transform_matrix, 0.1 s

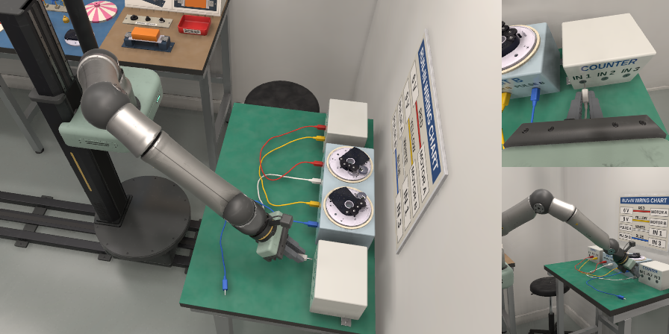R 664 -392 54, 71 -6 -70, -8 -100 1, 12. Camera 616 -885 1042, -9 60 -79, 99 16 0
matrix: 0.702 -0.080 0.708 0.664 -0.052 -0.997 -0.061 -0.392 0.710 0.006 -0.704 0.054; gripper: 0.012

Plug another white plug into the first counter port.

matrix: 0.710 -0.010 0.705 0.664 -0.006 -1.000 -0.009 -0.393 0.705 0.002 -0.710 0.049; gripper: 0.000
